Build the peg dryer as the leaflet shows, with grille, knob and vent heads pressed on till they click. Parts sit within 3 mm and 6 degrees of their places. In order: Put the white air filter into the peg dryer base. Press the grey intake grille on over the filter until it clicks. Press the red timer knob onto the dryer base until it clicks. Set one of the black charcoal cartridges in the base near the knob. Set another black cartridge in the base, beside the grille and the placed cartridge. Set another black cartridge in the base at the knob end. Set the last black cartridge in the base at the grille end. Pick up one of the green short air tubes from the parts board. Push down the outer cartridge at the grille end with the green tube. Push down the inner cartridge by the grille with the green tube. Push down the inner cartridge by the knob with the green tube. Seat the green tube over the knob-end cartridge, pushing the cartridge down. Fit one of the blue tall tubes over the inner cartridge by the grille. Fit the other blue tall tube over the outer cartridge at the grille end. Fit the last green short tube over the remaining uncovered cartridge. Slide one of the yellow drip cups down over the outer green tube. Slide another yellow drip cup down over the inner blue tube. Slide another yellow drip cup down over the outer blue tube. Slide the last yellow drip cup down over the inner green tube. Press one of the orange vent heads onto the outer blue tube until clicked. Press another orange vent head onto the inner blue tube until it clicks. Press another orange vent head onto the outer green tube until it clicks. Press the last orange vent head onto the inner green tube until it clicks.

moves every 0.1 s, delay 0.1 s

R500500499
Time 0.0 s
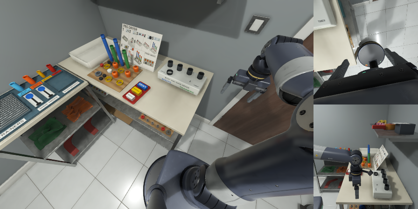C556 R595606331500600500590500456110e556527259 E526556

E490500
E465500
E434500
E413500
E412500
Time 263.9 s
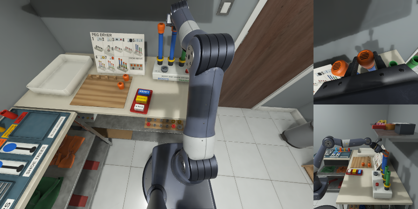C556 R529573448508551586600500490046e532542314 E500556

R502510497
R502512498
R501513499
R501516499
R501519500
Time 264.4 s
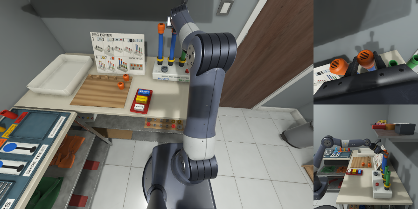C556 R529575448508549587600501491046e532542314 E500556

R501522500
R501524500
R501521501
hold
hold
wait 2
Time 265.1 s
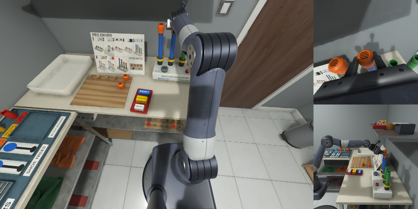C556 R529576448508547588600500491046e532541314 E500556

hold
R502516501
R502511501
R501506501
R501502501
R501501500
hold
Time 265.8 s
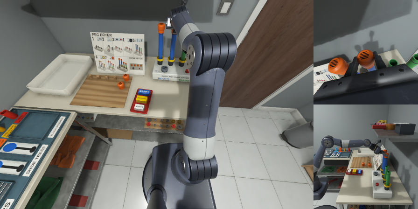C556 R529576448508550586600500490046e532542314 E500556

hold
R501501499499500500516
hold
hold
hold
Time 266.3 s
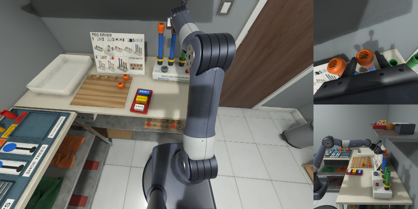C556 R529577448508551585600500490061e532542314 E500556

hold
hold
R500489495
R499480490
R495479484
R491486481500498500500
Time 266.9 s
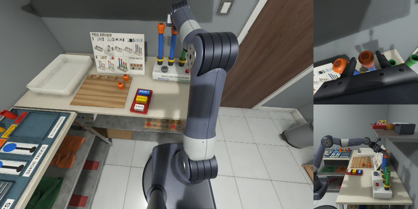C556 R529571445508551585600500490062e532541312 E500556

R485495478499495500500
R480504476498493500500
R472514478497490500500
R467522482497487500500
R465526486497485500500
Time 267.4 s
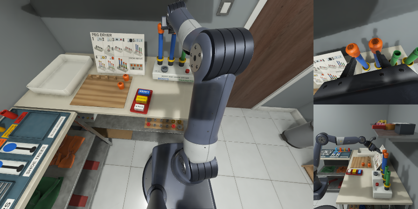C556 R517574434497554584600500504062e531535302 E500556

R464528488496483500500
R466528490496482499500
R467527491496482499500
R468526491496483499500
R470525492496483499500
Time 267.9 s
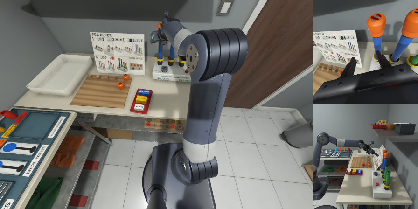C556 R496590428470561574593500538062e529536304 E500556

R471526492496482498500
R471525492497482498500
R471525492497482498500
R472525492497482498500
R472525492497482497500
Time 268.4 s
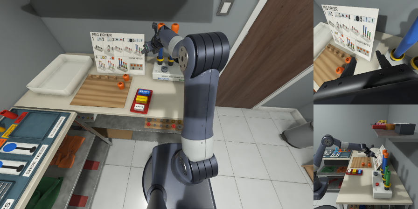C556 R480605424451567556575500566062e526542313 E500556

R471525492497483497500
R471525492498483497500
R471527492498482497500
R470528492498483497500
R468530492498483497500
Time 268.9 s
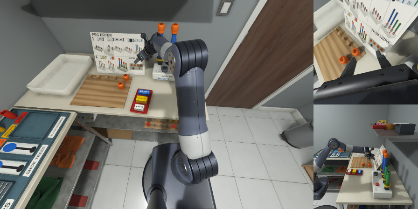C556 R463620421440572534549500587062e520552323 E500556

R467531492498483497500
R468530492499484497500
R471528493499487498500
R477523495500491499500
R483517496500494499500
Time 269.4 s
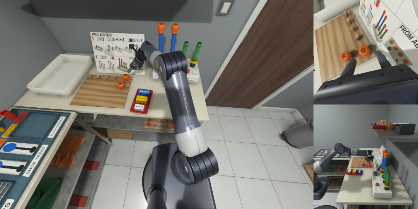C556 R446636417437576516525500597062e511566332 E500556

R489511497500496499500
R495505498
hold
hold
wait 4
R496509501
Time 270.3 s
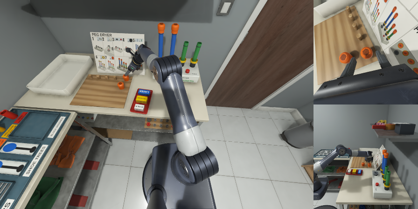C556 R443639417437577514521500598062e509569334 E500556

R490520502
R487526502
R488525502
R490521501
R492514501
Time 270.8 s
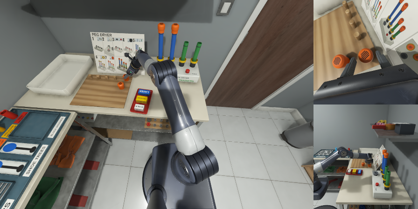C556 R438649418437577514521500598062e506577337 E500556

R497506500
R500501500
R501499499
R501499499
R501499499500500500460
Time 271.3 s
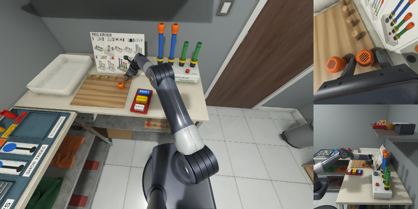C556 R436654419437577514521500598062e504580338 E500556

R501498499500500500460
R501499499500500500460
R501499499500500500460
R501499499500500500490
R501499499500500501490
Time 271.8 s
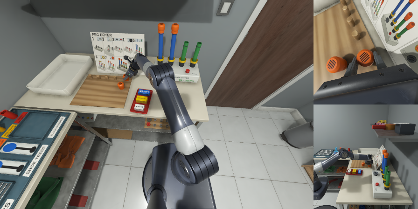C556 R436654419437577514521500598046e504581338 E500556

R501499499500500501490
hold
hold
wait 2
R503489499
R507479500
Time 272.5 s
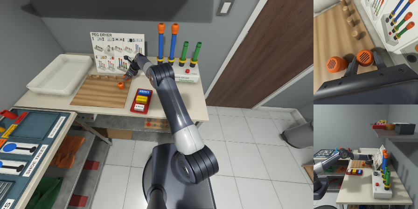C556 R436652419437576513521500598046e505580337 E500556

R519473500500503500500
R532472500500506500500
R542471501500510500500
R546472503500514499500
R548474503500516499500
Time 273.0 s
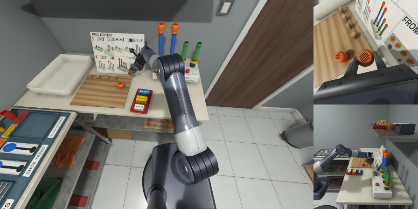C556 R453638420440576523536500593046e514564331 E500556

R547476502500517500500
R544479502500518500500
R543480502500519500500
R541481502500518500500
R540481502500518500500
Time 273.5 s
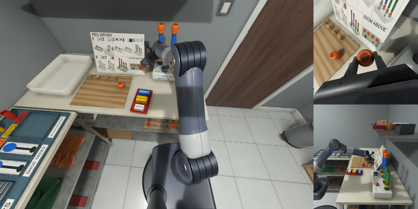C556 R475628421449576540562500578046e522552323 E500556

R539482502500518499500
R537484502500518499500
R538484502500519500500
R537484501500518500500
R537484501500518500500
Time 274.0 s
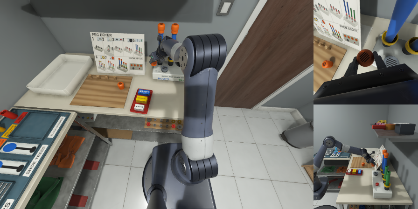C556 R496619423466576555585501552046e528543314 E500556

R536484502500518500500
R536484502500518500500
R537484501500519499500
R537484501500519499500
R537485501500518500500
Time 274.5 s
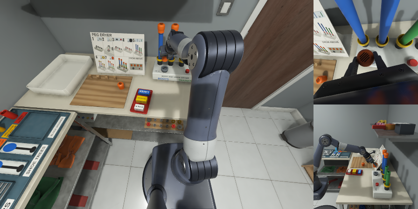C556 R515611424487577563598500520046e532539308 E500556

R538484502500518500500
R539483502500518500500
R539484502500518500500
R540483503500519500500
R541483504500519500500
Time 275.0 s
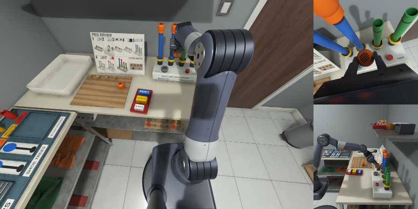C556 R536602425509577563599500486046e535537306 E500556

R542482505500518500500
R545481507500518500500
R546480510500518499500
R545481514500516499500
R541483518500514500500
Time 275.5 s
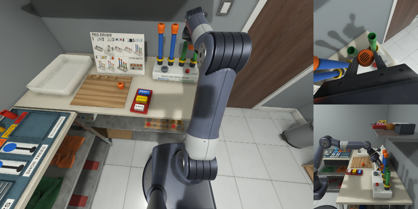C556 R562591431531577556587500451046e540542314 E500556

R534487520500512500500
R526491520500508500500
R517495518501504499500
R509498514
R503499507
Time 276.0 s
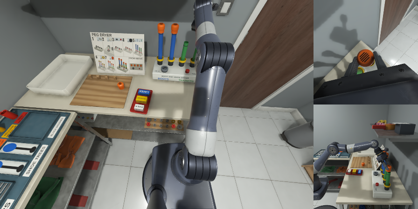C556 R575587440538577551580500440046e543553326 E500556

hold
hold
R500499499
hold
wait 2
R498503499
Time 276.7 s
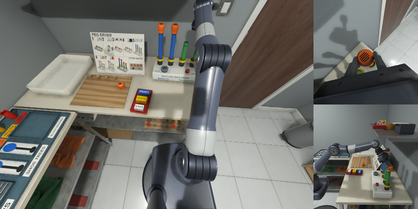C556 R575587442539577551580500440046e544556329 E500556

R497507499
R498507499
R499506499
R500506499
R500506499
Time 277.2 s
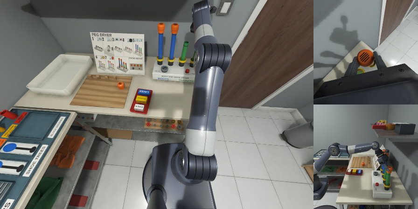C556 R574591442539577551580500440046e543555328 E500556

R501506498
R501510498
R502512499499501501500
R501514500
R501515499
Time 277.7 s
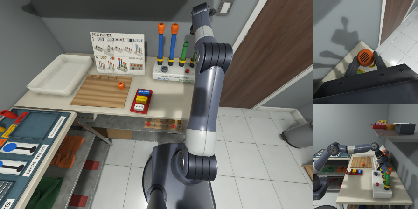C556 R574593442539576553580501440046e543554328 E500556

R501518499
R501522500
R501524500
R501524500
hold
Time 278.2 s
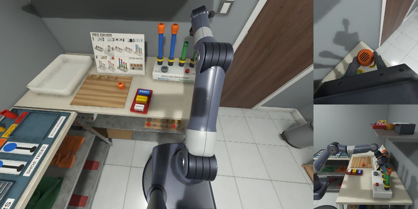C556 R574594442540575554580501440046e543554328 E500556

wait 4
R502515500
R502510500
R501505500
R501501499
R501500499
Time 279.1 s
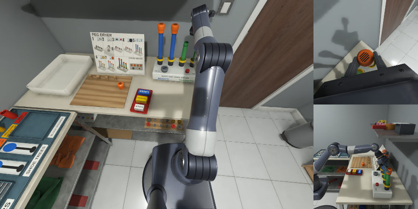C556 R574594442539576552580501440046e543554328 E500556

hold
hold
hold
R501500498500500500516
hold
hold
